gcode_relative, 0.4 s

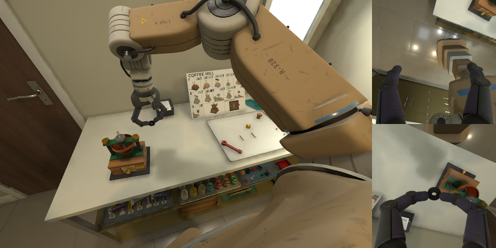R 473 -164 251, -1 1 -100, 5 100 1, 18, tips 0 -17 130, 0 17 130. L 318 298 438, 0 0 -100, 0 -100 0, 126, tips 0 75 146, 0 -74 147. Base. Head -36 42. Camera 89 -48 590, 60 -44 -67, -58 -81 0

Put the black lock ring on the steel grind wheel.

T1 G91 G1 X0.7 Y1.6 Z0.0 A0.0 B0.0 C0.0 S3.4
T2 G91 G1 X0.6 Y1.8 Z-0.6
M100 (base) 46.1 93.0 -2.5
